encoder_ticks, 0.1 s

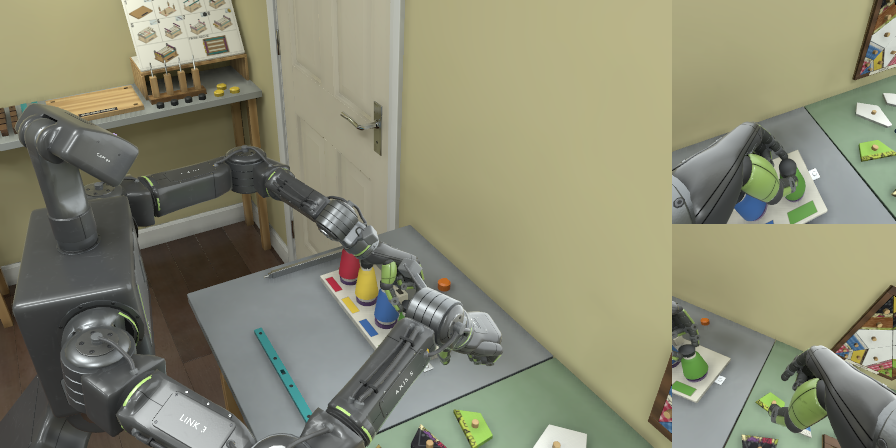R joints 83 52 -68 86 82 -65 31, 594 -237 194, -4 31 -95, 99 13 1, 23, tips 15 20 124, 15 73 125, 7 43 74, -10 40 66, -22 39 59. L joints 87 24 -88 91 53 -61 94, 588 -21 130, 6 -45 -89, -99 -14 1, 13, tips 16 -27 124, 15 -66 125, 7 -44 68, -10 -41 60, -21 -40 54. Torso joints 357. Base. Camera 196 -945 978, 22 81 -55, 96 -28 -3
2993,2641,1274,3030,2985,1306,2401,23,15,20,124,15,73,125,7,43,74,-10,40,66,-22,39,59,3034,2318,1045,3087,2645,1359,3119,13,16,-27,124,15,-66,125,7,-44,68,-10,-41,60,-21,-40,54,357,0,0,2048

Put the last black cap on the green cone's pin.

2993,2640,1274,3029,2985,1306,2400,24,16,20,124,15,73,125,7,43,74,-10,40,66,-21,39,60,3027,2317,1043,3084,2639,1363,3120,0,16,-31,123,15,-62,125,7,-44,68,-10,-41,61,-21,-40,54,357,0,0,2048
